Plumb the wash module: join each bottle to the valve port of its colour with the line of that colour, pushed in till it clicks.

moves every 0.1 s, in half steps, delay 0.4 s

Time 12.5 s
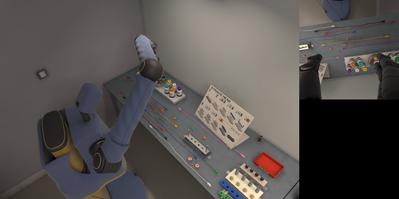C544 R482754575500600500455500589152t500408677i515590678m485590678e483656462

R498498500
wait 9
R496496499
R496490499e501496504
R498484498e501488504
R498476500e503480503
R498472500e503476503
R498464500e503468503
R496458499e501464504
R496450501e498460502
R498446500e495458503
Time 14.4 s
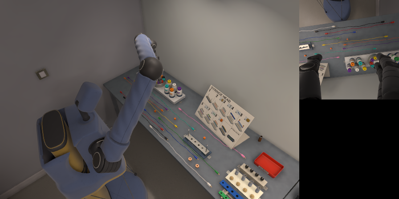C544 R482750575500600500455500589152t500408677i515590678m485590678e483652462

R498452500e499460504
R498456498e501462504
R498460498e501464504
R498458500e501464504
R496460501e503464505
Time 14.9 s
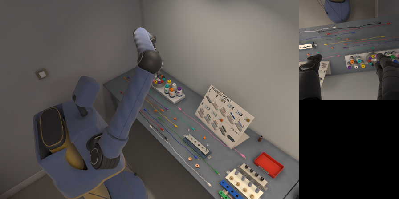C544 R482738575500600500455500589152t500408677i515590678m485590678e482640462

R496460501e503462503
R496456499e501462504
R498456498e501462504
R498456500e501462504
R498458500e503462503
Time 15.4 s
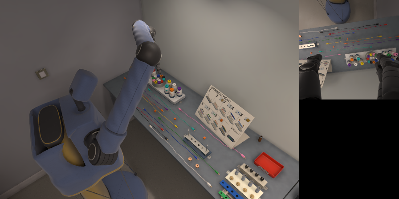C544 R482727575500600500455500589152t500408677i515590678m485590678e483629462

R496456501e501462504
R496456499e501464504
R496458499e501464504
R498458498e503464503
R498460500e503464503
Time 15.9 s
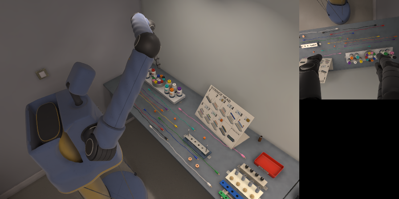C544 R482716575500600500455500589152t500408677i515590678m485590678e482618462

R498460500e501464504
R496460501e501464504
R496460499e503464503
R496456499e501462504
R498458500e501464504
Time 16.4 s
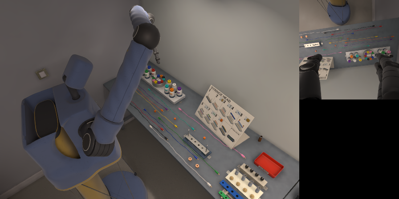C544 R482705575500600500455500589152t500408677i515590678m485590678e482607462

R498460500e501464506
R496458501e503462503
R496456499e503462503
R496456499e501462504
R498458500e501462504
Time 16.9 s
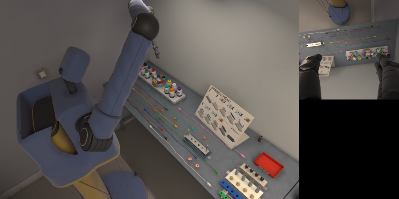C544 R482694575500600500455500589152t500408677i515590678m485590678e482596462

R498454500e501462504
R496458499e503464503
R496460499e503464503
R496456501e501462504
R496456501e501462504
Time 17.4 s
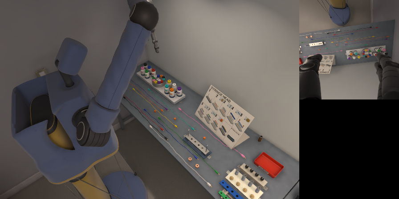C544 R482683575500600500455500589152t500408677i515590678m485590678e482585462

R496458499e501462504
R498460498e503464503
R498462500e503466505
R496470501e506470507
R496476501e505476505
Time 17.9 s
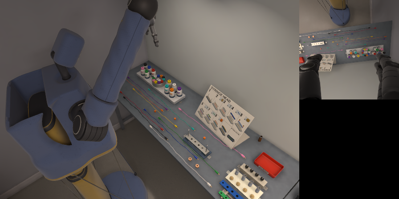C544 R482672575500600500455500589152t500408677i515590678m485590678e483573462

R496482499e505484503
R496490499e503494503
hold
hold
hold
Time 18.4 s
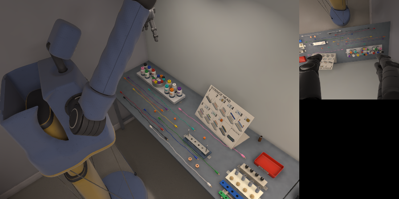C544 R482663575500600500455500589152t500408677i515590678m485590678e483565462

R525500484509504514500t500508500i500492500m500492500
R552506468517508529500t500512500i500488500m500488500
R572516454520510535500t500511500i500489500m500489500e637564395
R573524451522510536500t500508499i500490499m500490499e633576387
R564526454522508536500t500506499i500489499m500489499
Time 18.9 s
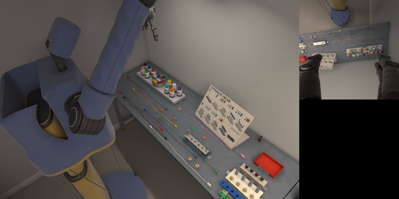C544 R483663575496600502456496590152t500411677i515588679m485588679e489567458

R556534455524508536500t500506500i500489500m500489500
R553542460524508536500t500507500i500488500m500488500
R553550460524508536500t500508500i500488500m500488500
R550560456528510537500t500508500i500488500m500488500e594652377
R548566455530510536500t500508500i500488500m500488500
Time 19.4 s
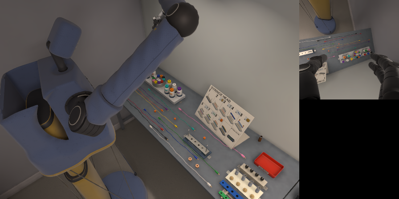C544 R501670563466591523470466589120t500426677i515568678m485568678e524589429

R541566454530510533500t500509500i500488498m500488498
R532570456529510531500t500509500i500488492m500488492
R525566462531510528500t500510500i500488487m500488487
R519566463530510526500t500509500i500488485m500488485e516646394
R514566462532512524500t500511496i500489490m500489490e499640400
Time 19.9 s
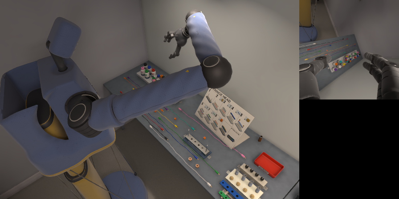C544 R515688551442564550495436577085t500440677i515547677m485547677e547628397

R510562461531512522500t500512489i500490495m500490495e490634404
R506560462531514522500t500512485i500491499m500491499e483632410
R502556463533516520500t500512487i500495500m500495500e472624410
R498552464532516518500t500509492i500495500m500495500
R496550462534518515500t500507497i500495500m500495500
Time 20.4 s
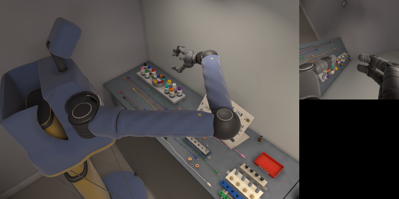C544 R520705540437533570518419555048t500458669i515528660m485528660e550665370

R494546462534520513500t500505499
R494538460534524513500t500505500
R492536461533526511500t500507500
R491532459535528511500
R495528456535532509500t500501500e443582443
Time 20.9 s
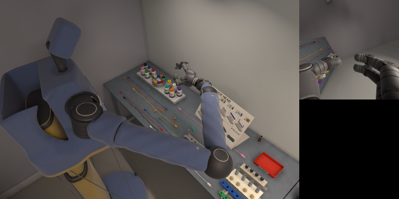C544 R521717530448502585538411525027t500471658i515521660m485521660e541695348

R496526452535536509500t500501499i500497499m500497499e442576447
R501522447533540509500t500502500i500499500m500499500
R504520444532544507500t500503499i500498499m500498499
R509518439530550508500t500502500i500501500m500501500
R516520431526554509500
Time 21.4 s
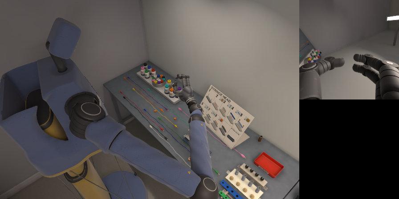C544 R521724519472474592546412489021t500476658i515520660m485520660e526717332

R520520424523558509500t500500501e435570473
R525524417517562511500e436566479
R530532412513564514500e433570484
R529536408507562515500e434568490
R529540406503562516500e438564495
